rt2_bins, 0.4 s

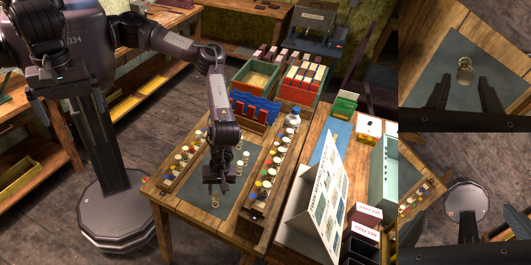R 444 -12 495, 0 0 -100, 0 -100 0, 110. L 541 345 92, 0 0 -100, -41 -91 0, 39. Base. Camera 986 46 864, -66 33 -68, 43 90 2

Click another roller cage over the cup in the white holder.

0 128 128 128 128 128 128 0 128 128 117 128 128 128 164 128 128 128
